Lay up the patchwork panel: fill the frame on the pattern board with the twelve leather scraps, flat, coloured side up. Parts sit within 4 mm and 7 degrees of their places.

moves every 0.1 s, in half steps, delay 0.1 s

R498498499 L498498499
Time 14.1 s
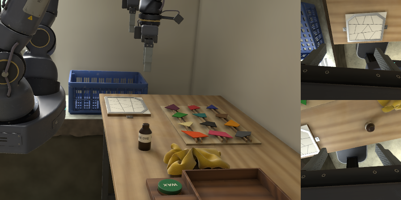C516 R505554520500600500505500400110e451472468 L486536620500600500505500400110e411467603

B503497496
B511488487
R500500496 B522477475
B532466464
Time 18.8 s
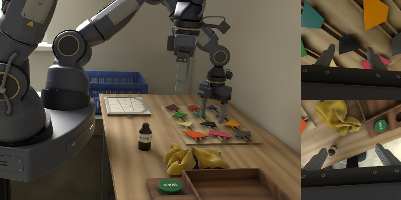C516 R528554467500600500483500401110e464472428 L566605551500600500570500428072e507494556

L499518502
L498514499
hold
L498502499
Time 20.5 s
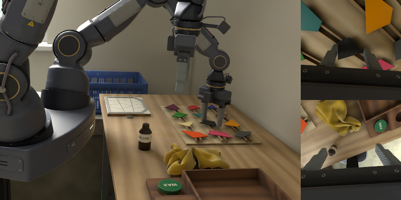C516 R528554467500600500483500401110e464472428 L566605551500600500569500428058e507494556

L446472525500516500500
L418482543500524500500
L394492556500532500500
L383498561500534500500
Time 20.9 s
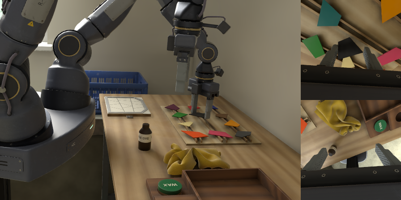C516 R528554467500600500483500401110e464472428 L548602561500600500554500416058e497486563

L381498562500536500500
L378498562500536500500
L379498561499536502500
L379498561501536503500
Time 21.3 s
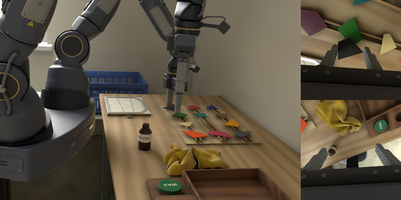C516 R528554467500600500483500401110e464472428 L526602572501600500534499406058e481478571

L381498562502536501500
L381498562500536500500
L379498563500536500500
L381500562502536501500
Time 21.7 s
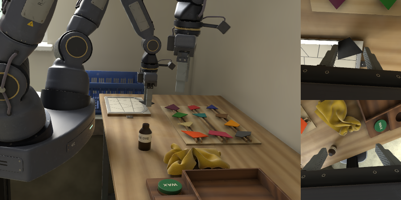C516 R528554467500600500483500401110e464472428 L502602585501600499509499400058e466474576

L381500562502536501500
L384502559502534501500
L392504555500532500500
L419506539500526500500
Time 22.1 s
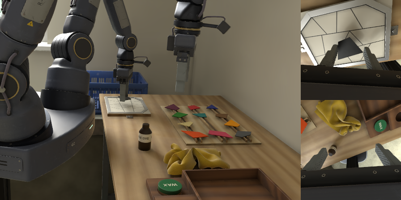C516 R528554467500600500483500401110e464472428 L476603598501600499482500402058e456472577

L451508526502516501500
L476508511
L490506505
L497502501
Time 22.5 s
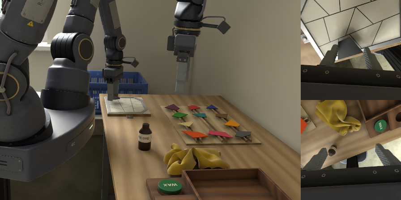C516 R528554467500600500483500401110e464472428 L472604601500600500478500403058e455472578

hold
hold
hold
L498508499500502500500
L498518499
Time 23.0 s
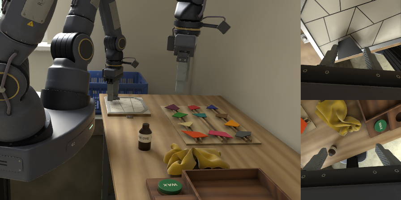C516 R528554467500600500483500401110e464472428 L472605601500600500478500403058e455473579

L498520499
L498514499
hold
hold
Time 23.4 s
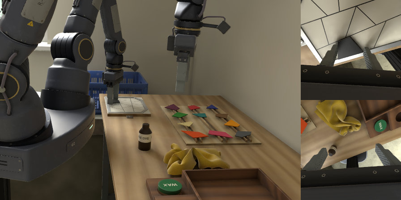C516 R528554467500600500483500401110e464472428 L472608601500600500477500403058e457475582

hold
L498500499500500500505
hold
hold
hold
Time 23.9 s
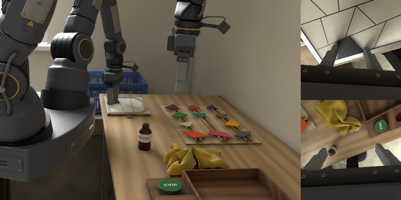C516 R528554467500600500483500401110e464472428 L472608601500600500477500403059e458475582

hold
hold
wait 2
L498484499501500498495
L503468495
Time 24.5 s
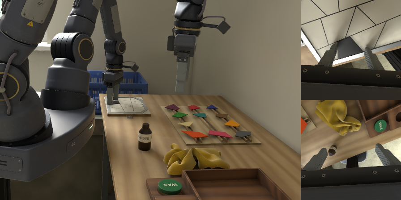C516 R528554467500600500483500401110e464472428 L472608601500600500477500403063e457474581

L522464483500494500500
L547474471500488500500
L578484455500482500500
L601492441500478500500
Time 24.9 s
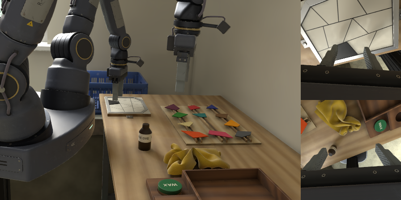C516 R528554467500600500483500401110e464472428 L481602595500600500484500401058e457471576

L613498434500476500500
L617498432498474499500
L615498431498472499500e562520499
L616498429498472499500
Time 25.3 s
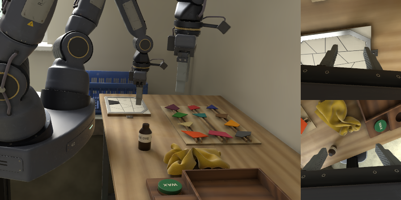C516 R528554467500600500483500401110e464472428 L508602580500600500505500400058e468474576

L614500432500474500500
L618498430501474498500
L618498430501474498500
L615498431498474499500
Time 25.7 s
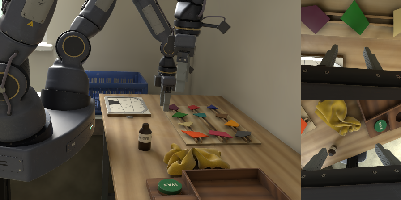C516 R528554467500600500483500401110e464472428 L530602568500600501521501402058e484480571

L617498432498474499500
L615498433499474497500
L618498430501474498500
L618498430500474500500
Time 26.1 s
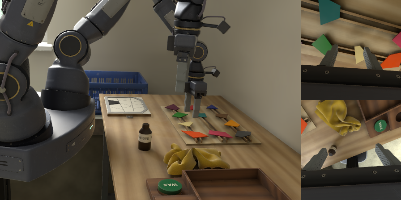C516 R528554467500600500483500401110e464472428 L554602554500600500539500408058e499488562

L617498432498474499500
L613500434499476497500
L609502436501476498500
L604504440501478498500
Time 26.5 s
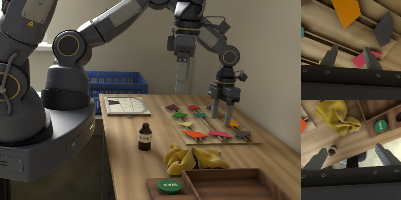C516 R528554467500600500483500401110e464472428 L579602540499600500555500416058e513501550

L576508458499484497500
L546510472499490497500
L519506488
hold
